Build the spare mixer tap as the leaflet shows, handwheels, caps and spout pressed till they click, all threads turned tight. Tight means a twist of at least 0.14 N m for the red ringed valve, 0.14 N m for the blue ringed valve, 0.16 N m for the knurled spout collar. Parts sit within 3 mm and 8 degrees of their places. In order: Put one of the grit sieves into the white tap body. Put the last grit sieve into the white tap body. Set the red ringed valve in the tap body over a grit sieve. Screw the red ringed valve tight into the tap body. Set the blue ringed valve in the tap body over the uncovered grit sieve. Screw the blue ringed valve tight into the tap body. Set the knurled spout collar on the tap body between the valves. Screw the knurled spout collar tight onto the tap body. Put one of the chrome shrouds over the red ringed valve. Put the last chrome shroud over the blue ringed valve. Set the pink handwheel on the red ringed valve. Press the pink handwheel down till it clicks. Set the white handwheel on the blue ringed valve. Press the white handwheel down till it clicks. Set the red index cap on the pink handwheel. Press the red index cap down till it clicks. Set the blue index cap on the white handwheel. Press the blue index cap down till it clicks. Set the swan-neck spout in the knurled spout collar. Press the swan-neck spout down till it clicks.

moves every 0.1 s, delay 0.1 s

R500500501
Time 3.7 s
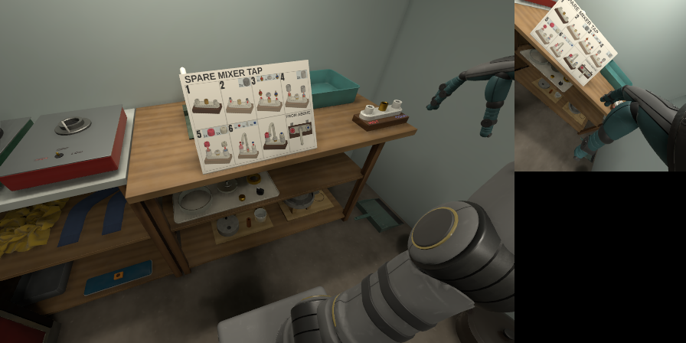C543 R590548336500600500470500595081t513490603i518589604m503590605e558556277

Rm500499500
Ri498500500m500484499
Ri496500500m500463488
Ri496500500m501453468
Ri497500500m502465463
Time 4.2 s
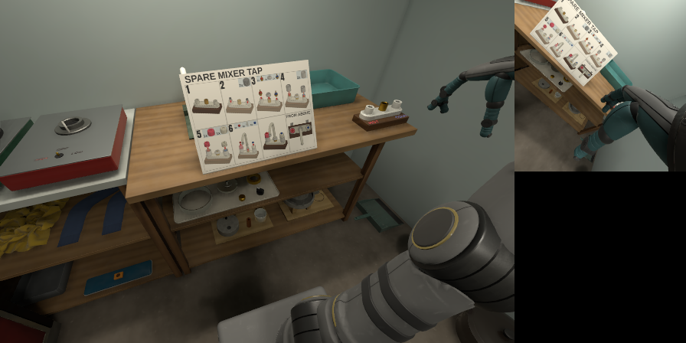C543 R591548336500600500470500595068t513490603i514589604m504552593e558556277

hold
Rm501496488
Rm500498494
Rm500500496
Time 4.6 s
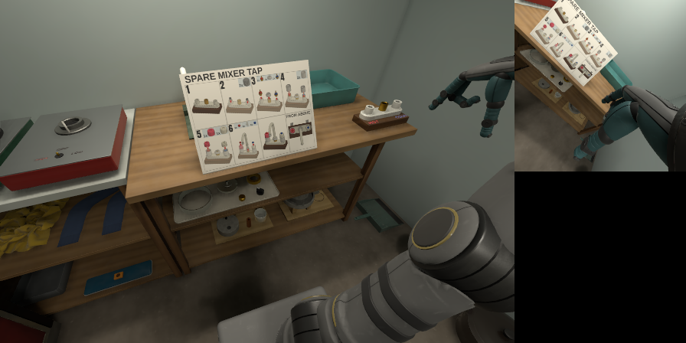C543 R591548336500600500470500595060t513489603i513589604m505536565e558556277

R499498501m500500497
R499495501e500496500
R500491501e500490499
R500485500e499484499
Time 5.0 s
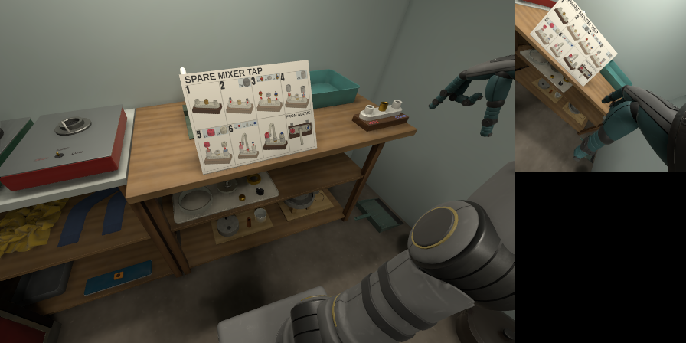C543 R590548336500600500470500595061t513489603i513589604m505537563e558556277

R500480501e499479500
R500474501e501477502
R500470501e504476506
R500467501e507478511
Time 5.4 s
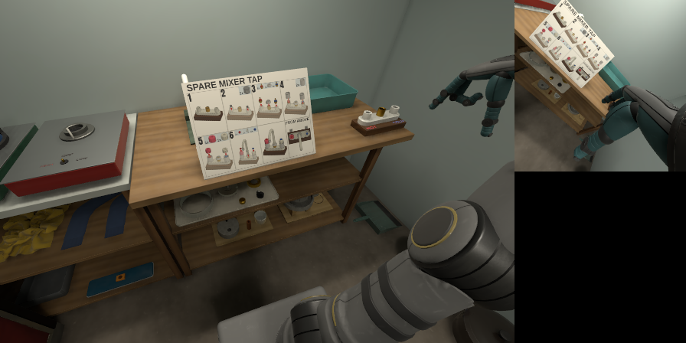C543 R590548336500600500470500595061t513489603i513589604m505537562e558556278

R500469501e505477508
R499471501e502475503
R500473501e500473500
R499473501e499472499
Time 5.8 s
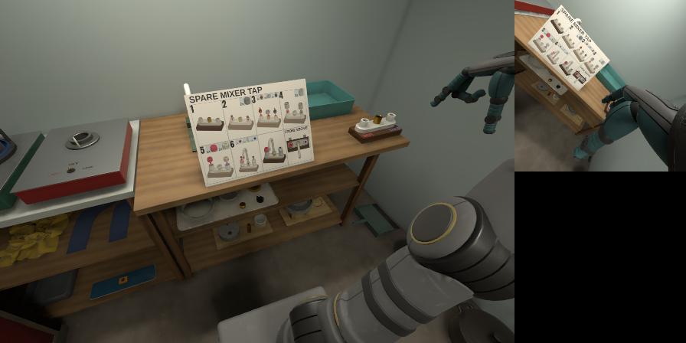C543 R590546336500600500470500595061t513489603i513589604m505537562e560557279

R500473501e500474501
R500473501e500474500
R500473501e501474501
R500473501e500473499
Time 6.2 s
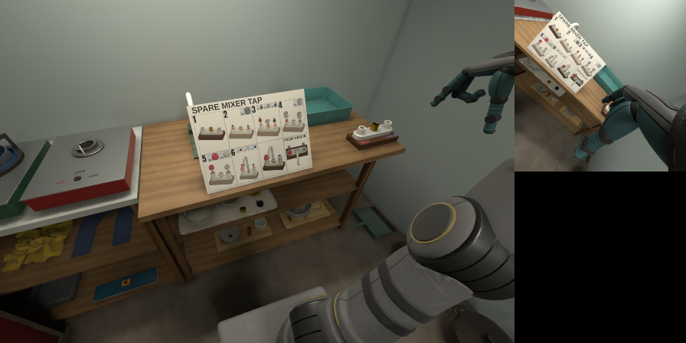C543 R590546336500600500470500595061t513489603i513589604m505537562e560557280

R499472501e500473501
R499473501e499472499
R499472501e500474501
R500474501e500473499
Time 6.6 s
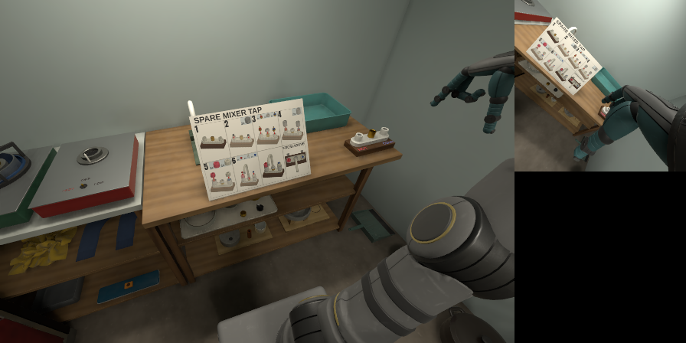C543 R590546336500600500470500595061t513489603i513589604m505537562e560557280

R500473501e501474501
R500474501e499473498
R500473501e500473499
R500474501e499472498
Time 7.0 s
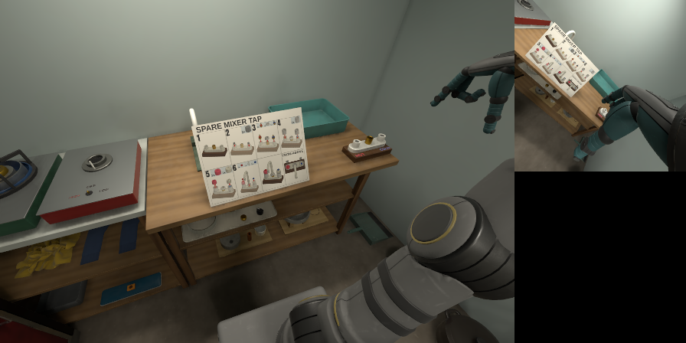C543 R590546336500600500470500595061t513489603i513589604m505537562e560557279

R500474501e499472499
R500473501e500473501
R499473501e500473501
R499473501e500474500
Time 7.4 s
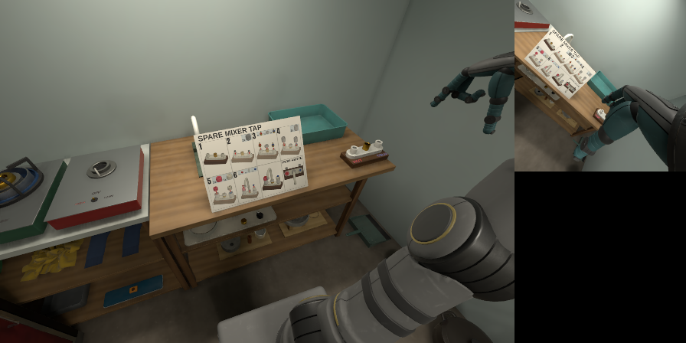C543 R590546336500600500470500595061t513489603i513589604m505537562e559557279

R500474501e500473499
R500473501e500473499
R500475501e498471497
R499478501e495470492
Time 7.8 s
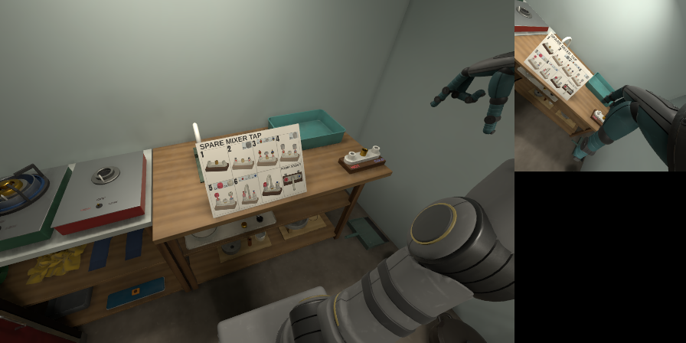C543 R590547336500600500470500595061t513489603i513589604m505537562e559557279

R499482501e494472490
R500487501e496480493
R500493501e498490497
hold
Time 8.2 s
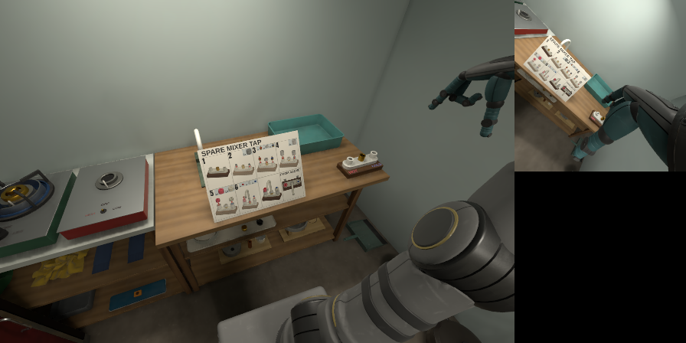C543 R591548336500600500470500595061t513489603i513589604m505537562e558556277

hold
hold
B502500500
B510501501
B521503502
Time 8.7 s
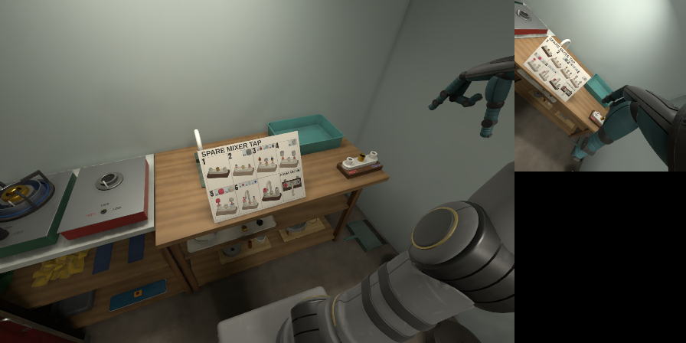C543 R591548336500600500470500595061t513489603i513589604m505537562e557556278

B532505502
B542506503
B551507504
B558508505
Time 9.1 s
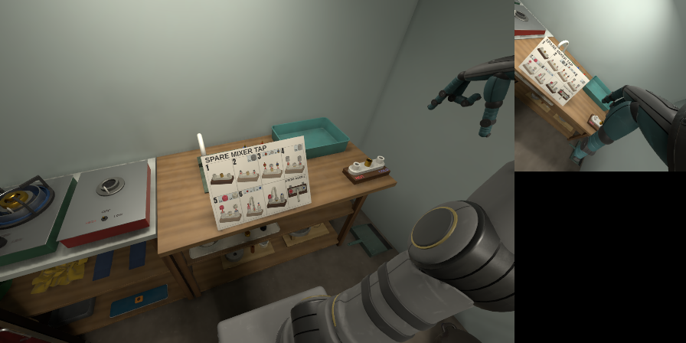C543 R590548336500600500470500595061t513489603i513589604m505537562e556556280

B563508505
B566509505
B568509505
B568509505
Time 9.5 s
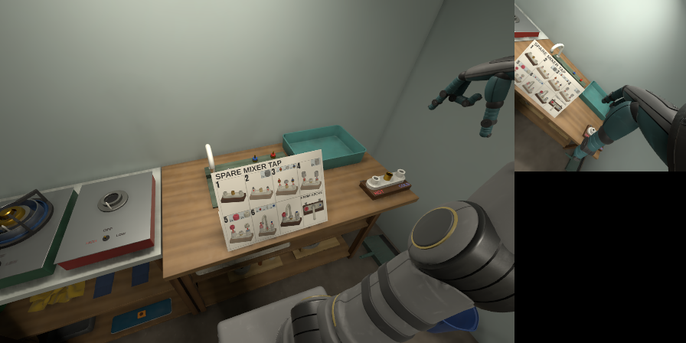C543 R590548336500600500470500595061t513489603i513589604m505537562e556556280

B566509505
B561508505
B555507504
B548506503
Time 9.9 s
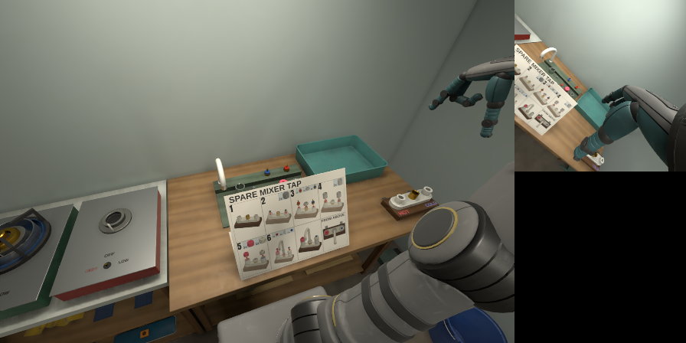C543 R591548336500600500470500595061t513489603i513589604m505537562e557556279

B539505503
B529504502
B518503501
hold
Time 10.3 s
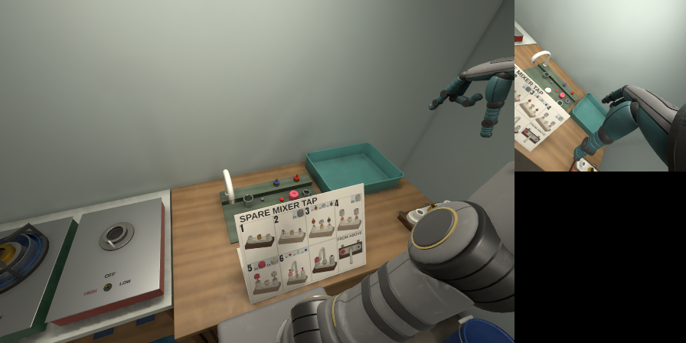C543 R591548336500600500470500595061t513489603i513589604m505537562e558556276

hold
hold
hold
hold
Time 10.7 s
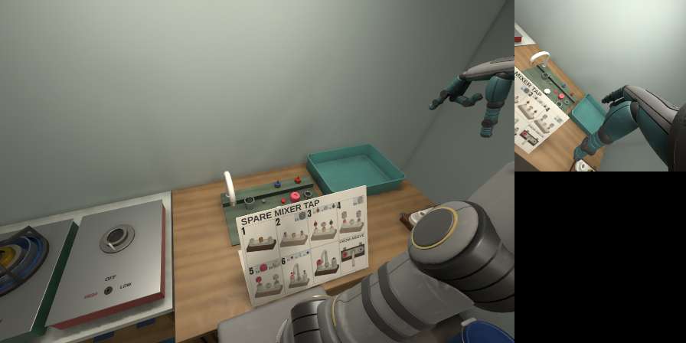C543 R591548336500600500470500595061t513489603i513589604m505537562e558556277

R495505505t500503501i500497501
R490511509t500509501i500492501
R480523518t500511501i500489501
R472534527500501500500t500512500i500487500
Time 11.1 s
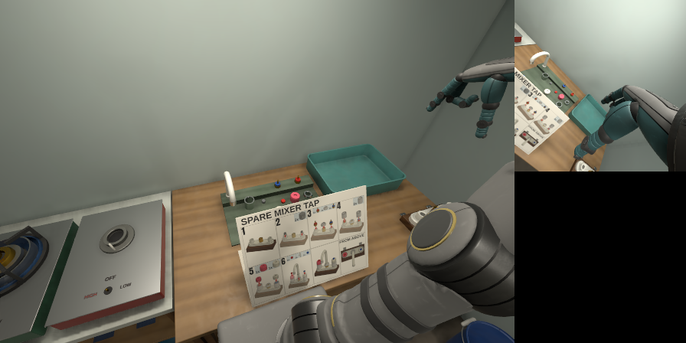C543 R589550337500600500470500595052t513495605i513583605m505537562e553553274

R469543536500502500500t500511500i500488500
R468548541500503500500t500512500i500487500
R470549544500503500500t500514500i500488500
R470549544500503500500t500507500i500495500
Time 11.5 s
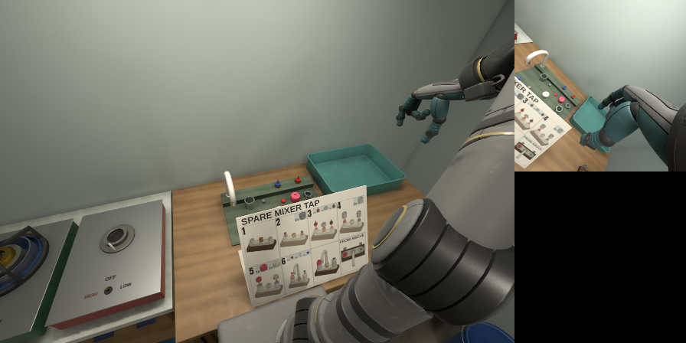C543 R579564349500600500472500596030t513509605i513567605m505537562e538550274

R470549544500503500500t501521496i502481496m500500498
R468549543500503500500t500499500i500498500m500501500
R465550541500503500500t500501500i500498500m500500501
R462550538501503500500t499495501i498507501m500500501
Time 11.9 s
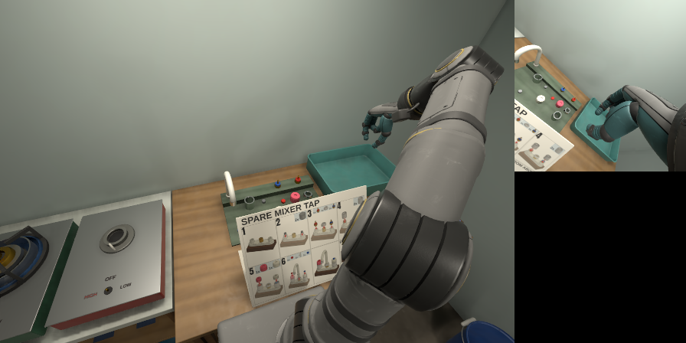C543 R569581363500600499475501597013t513521604i514556604m505537562e535549276

R459550534
R457550529501503500500t500499500
R454550524
R452551519500503500500
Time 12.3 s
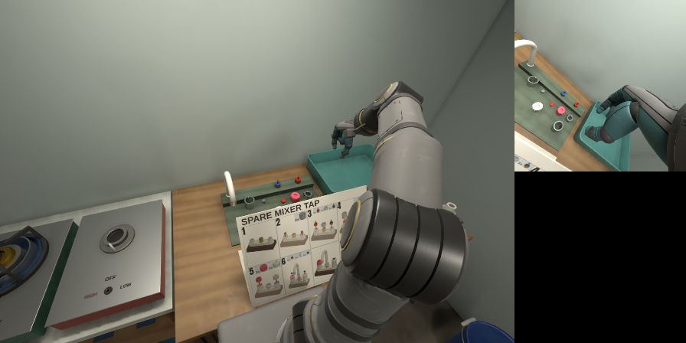C543 R555598373500600499479500598018t513518604i512561605m505537563e535549276

R451551513
R451552509500503500500e508502505
R452553505e510502507
R455554502501502500500e512503511
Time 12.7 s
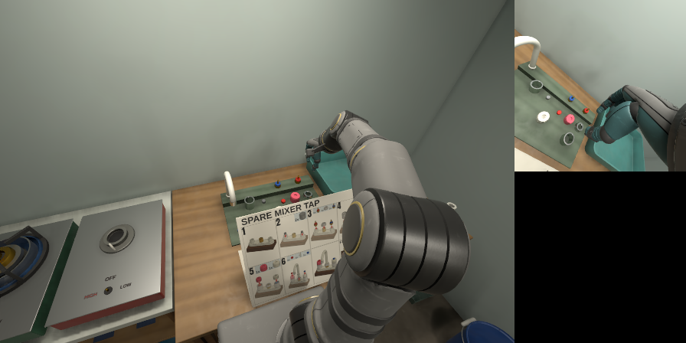C543 R539616378500600499482501598018t513518604i512561605m505537562e537550278

R464552500
R473547498501501500500
R484536499
R491525499
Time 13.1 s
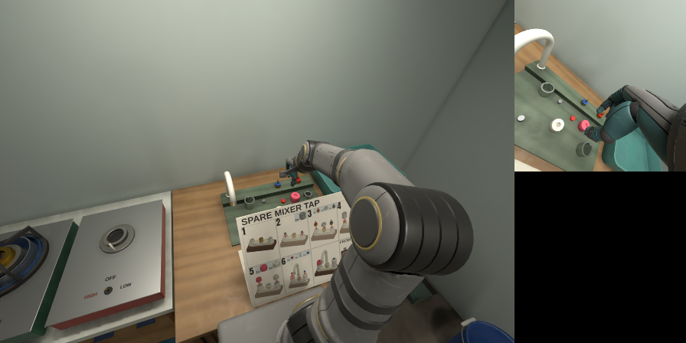C543 R527634377500600500483500599018t513518604i512561605m505537562e540551283

R497514500
hold
hold
hold
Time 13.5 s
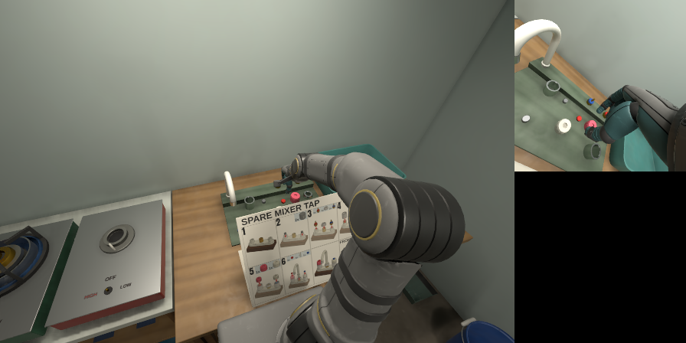C543 R526638377500600500484500599018t513518604i512561605m505537562e541552285

B500499500
B500492500
B500480500
B500465500
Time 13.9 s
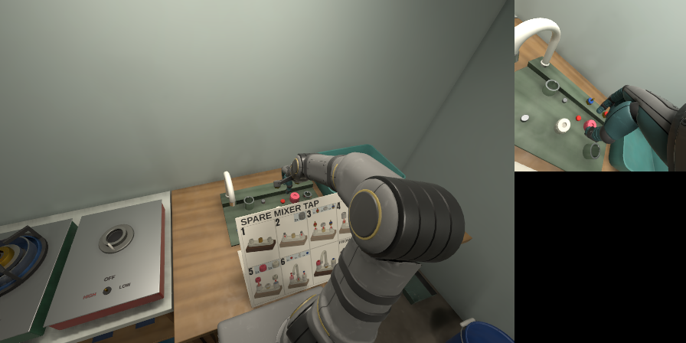C543 R527638377501600500484500599018t513518604i512561605m505537562e542552285

B500452500
B500443500
B500439500
B500439500
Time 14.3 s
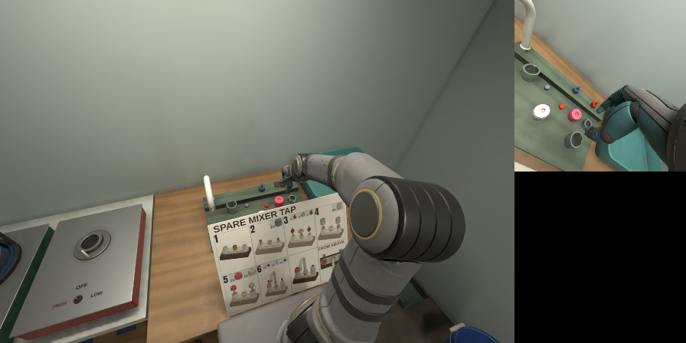C543 R526638377500600500484500599018t513518604i512561605m505537562e541552285

B500442500
B500449500
B500459500
B500473500
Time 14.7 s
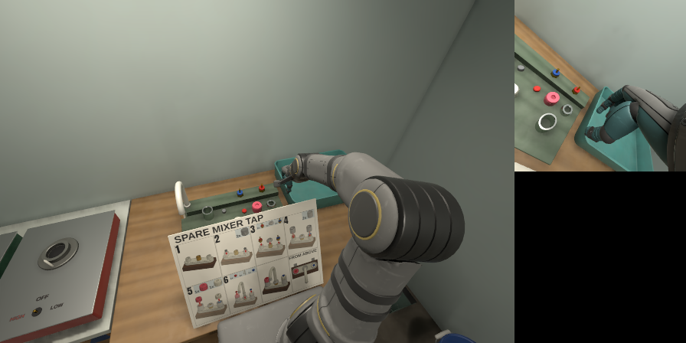C543 R526638377500600500483500599018t513518604i512561605m505537562e540552284

B500488500
hold
hold
hold
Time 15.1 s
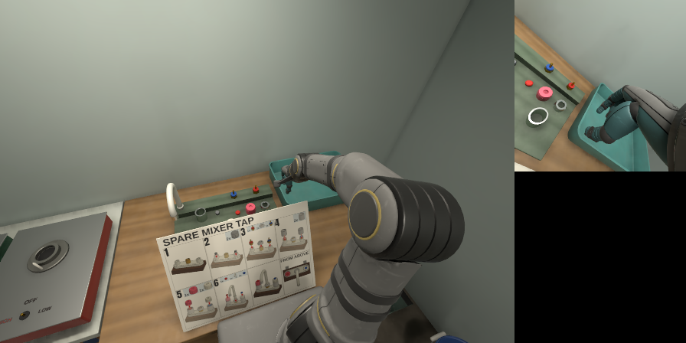C543 R526638377500600500483500599018t513518604i512561605m505537562e541552285

hold
hold
hold
R497494499500498500500
R494486498500496500500
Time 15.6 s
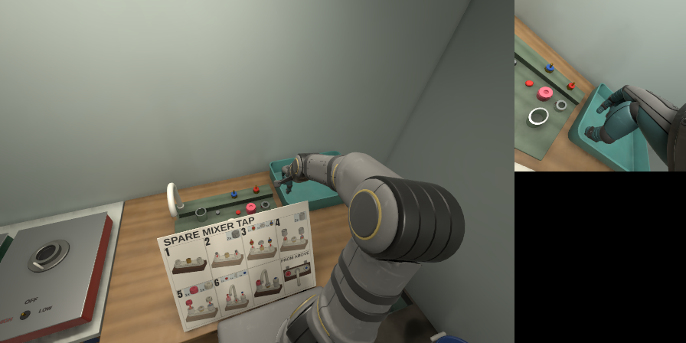C543 R526638377500600500483500599018t513518604i512561605m505537562e541552284

R488471496500492500500
R483460494500488500500
R480457492500485500500
R478462491500484500500
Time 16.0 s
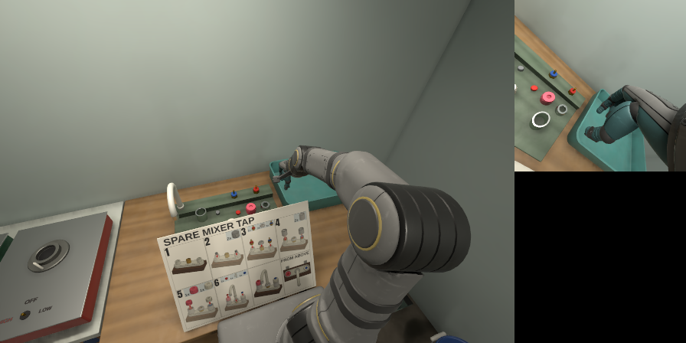C543 R522628376500600501474500597018t513518604i512561605m505537562e537550279

R478466491499484500500
R474466489499481501500
R467462485499477501500
R459465480500473501500
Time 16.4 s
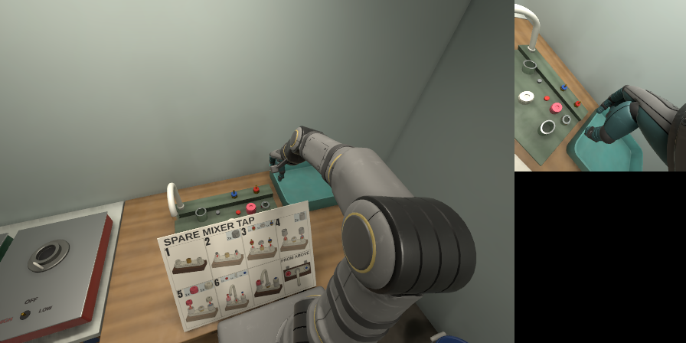C543 R514616372500600500455500589018t513518604i512561605m505537562e539550275

R452472477500471500500
R447486475500469500500e508502505
R444499475500467500500e500501511
R444512476500465500500e494501517
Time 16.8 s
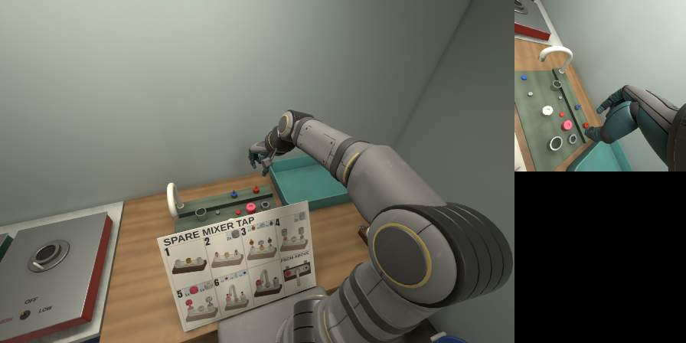C543 R498608365501600500428500569018t513518604i512561605m505537562e543551276

R445522477499464500500e494503525
R448531480499464501500
R451539483500464501500
R454547486500463501500
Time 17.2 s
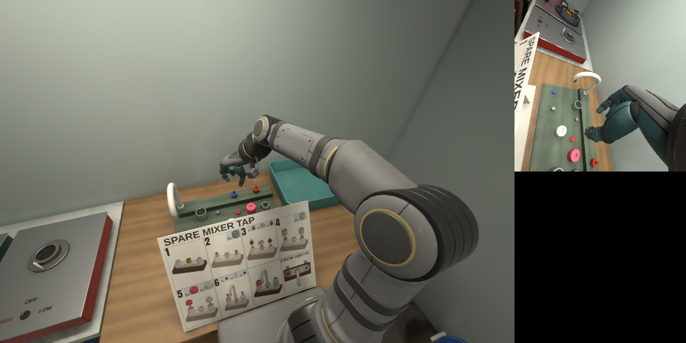C543 R480615357500600500406500534018t513518604i512561605m505537562e543553287

R457553489500463500500
R461557493500465500500
R466560495500466500500
R471562498500468500500
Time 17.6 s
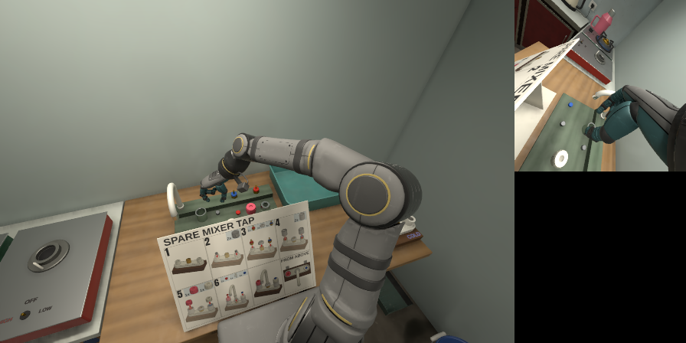C543 R466633354500600500400500493018t513518604i512561605m505537562e544564308

R476564500500469500500
R481565502500472500500
R486565503500474500500
R491560503501478500500
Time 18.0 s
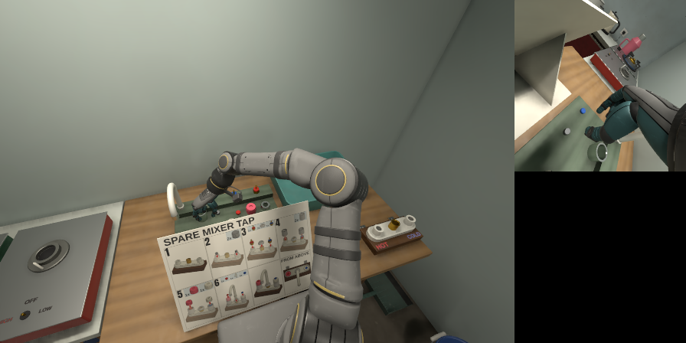C543 R458654354500600499409500458018t513518604i512561605m505537562e537581325

R494552502501483500500
R497540501501488500500
R499528501500493500500
R500516501500496500500
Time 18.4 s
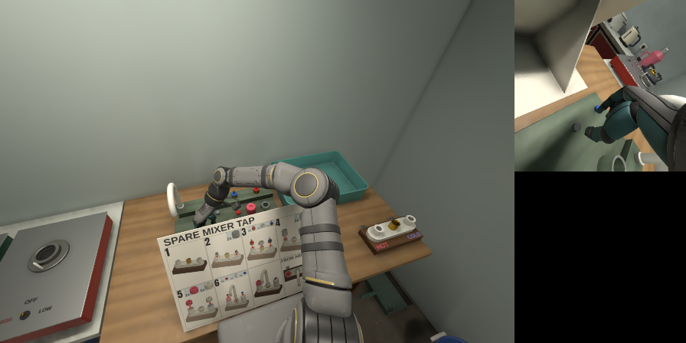C543 R456671355500600500419500441018t513518604i512561605m505537562e532593330

hold
hold
hold
hold
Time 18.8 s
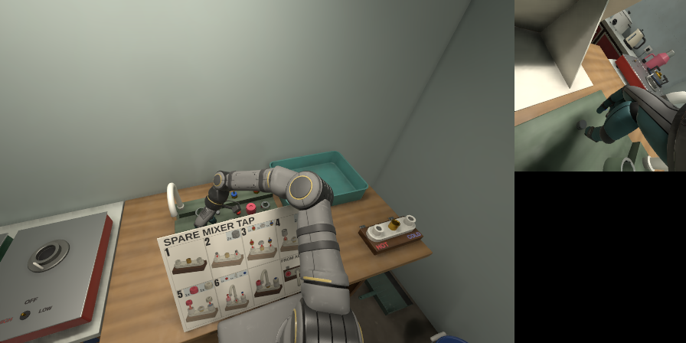C543 R456674355500600500421500439018t513518604i512561605m505537562e531594331

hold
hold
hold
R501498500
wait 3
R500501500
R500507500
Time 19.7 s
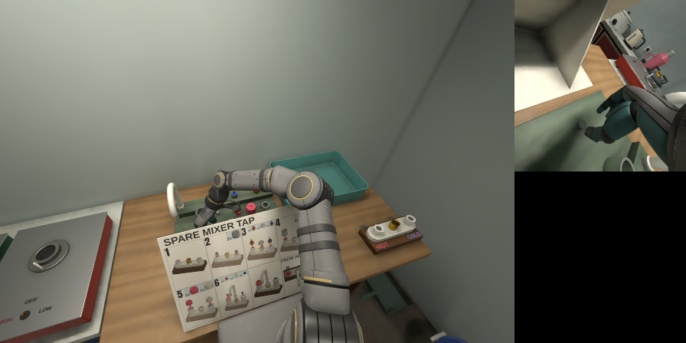C543 R456674355500600500420500439018t513518604i512561605m505537562e531594331

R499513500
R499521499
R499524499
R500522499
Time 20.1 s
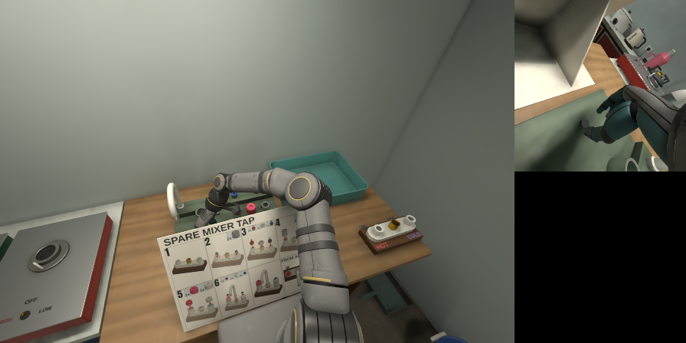C543 R455679355500600500421500439018t513518604i512561605m505537562e530597332

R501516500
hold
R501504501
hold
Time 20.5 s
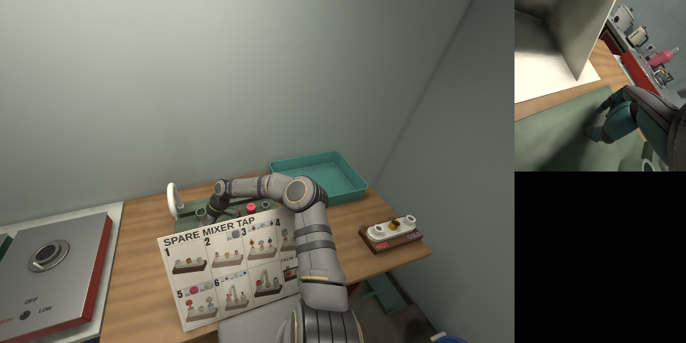C543 R455684355500600500420500439018t513518604i512561605m505537562e530600332

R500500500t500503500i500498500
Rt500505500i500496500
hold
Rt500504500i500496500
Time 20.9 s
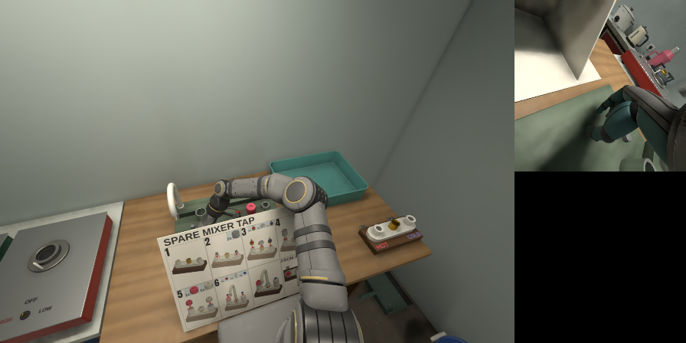C543 R455684355500600500420500439014t513521604i512559605m505537562e529600332

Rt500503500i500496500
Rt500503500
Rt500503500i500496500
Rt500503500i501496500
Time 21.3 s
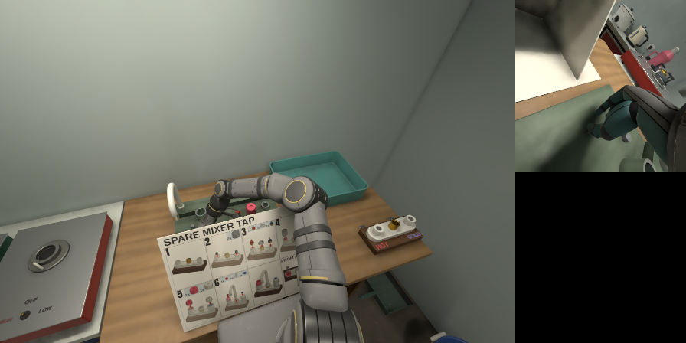C543 R455684355500600500420500439008t513525604i513555605m505537562e529600332

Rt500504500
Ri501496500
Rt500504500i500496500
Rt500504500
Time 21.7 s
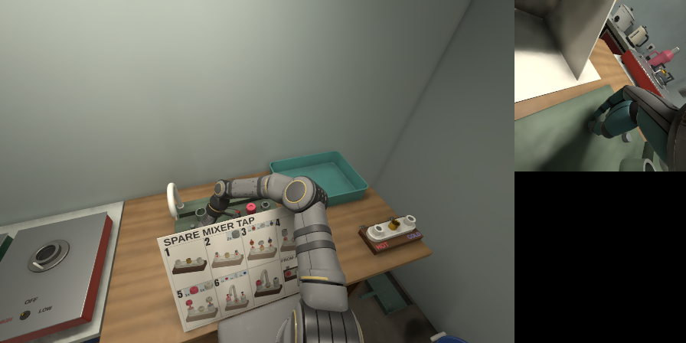C543 R455684355500600500420500439002t513529604i514550605m505537562e529600332

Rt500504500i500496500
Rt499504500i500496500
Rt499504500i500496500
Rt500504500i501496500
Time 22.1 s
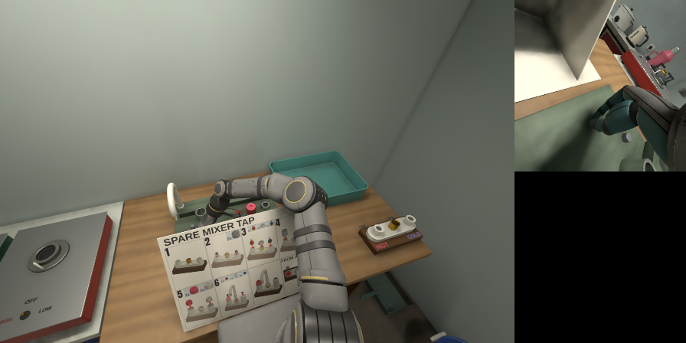C543 R455684355500600500420500439000t513533604i514546605m505537562e529600332

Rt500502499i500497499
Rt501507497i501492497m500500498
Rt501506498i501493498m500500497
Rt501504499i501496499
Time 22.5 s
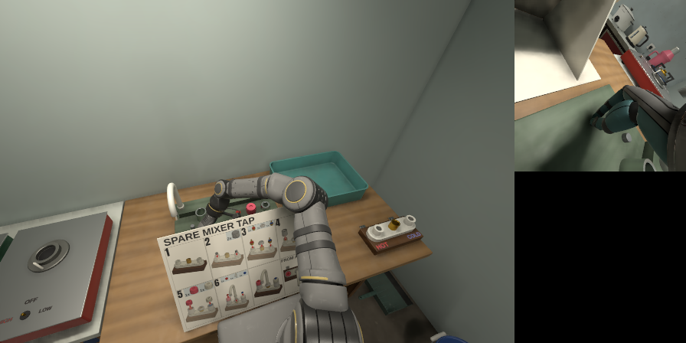C543 R455684355500600500420500439000t513535604i514544605m505537561e529600332

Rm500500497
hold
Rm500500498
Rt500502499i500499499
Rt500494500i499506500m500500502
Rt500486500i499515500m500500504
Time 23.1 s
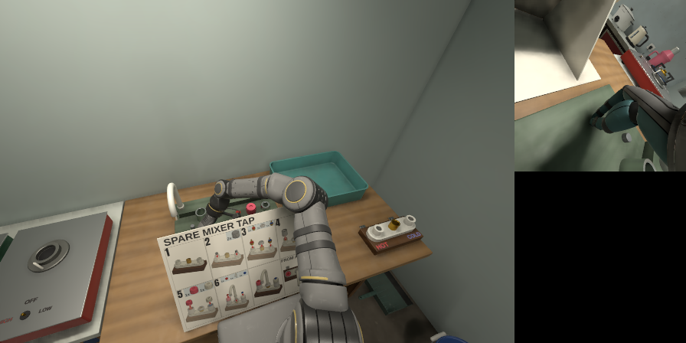C543 R455684355500600500420500439000t513534604i514545605m505537558e529600332

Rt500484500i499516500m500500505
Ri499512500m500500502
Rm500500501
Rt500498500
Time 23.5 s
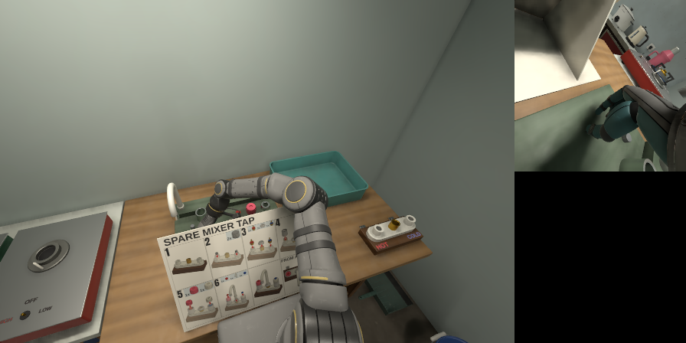C543 R455684355500600500420500439016t513519604i513560605m505537562e529600332

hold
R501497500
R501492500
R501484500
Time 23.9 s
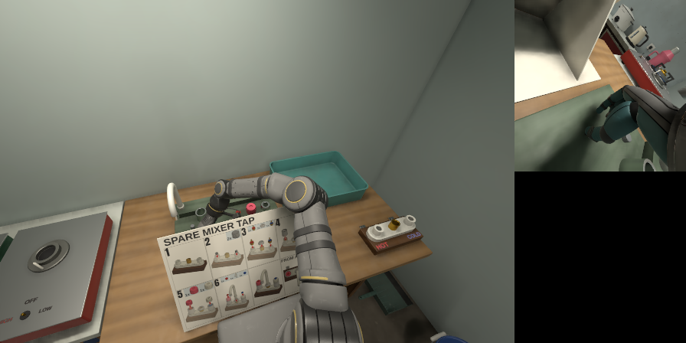C543 R455683355500600500420500439018t513518604i513561605m505537562e530599332

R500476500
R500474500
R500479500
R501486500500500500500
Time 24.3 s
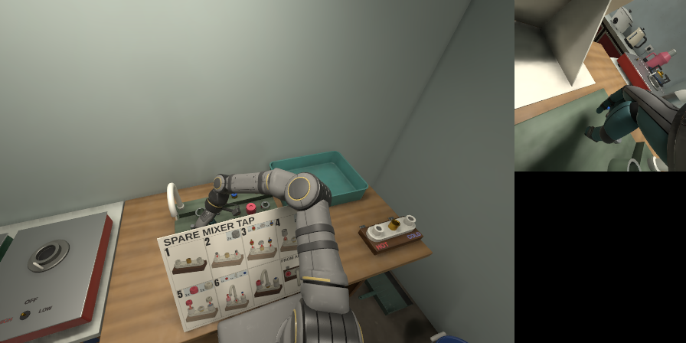C543 R455676355500600500421500439018t513518604i513561605m505537562e531595331

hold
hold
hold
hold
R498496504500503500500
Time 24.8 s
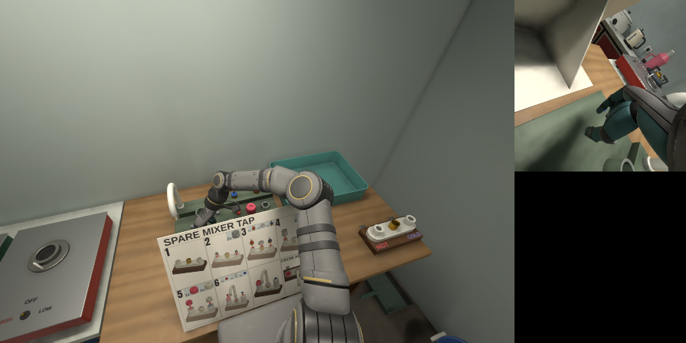C543 R455674355500600500420500439018t513518604i513561605m505537562e531594331

R495493507500508500500
R490491513500517500500
R485491518500526500500
R480494521500534500500
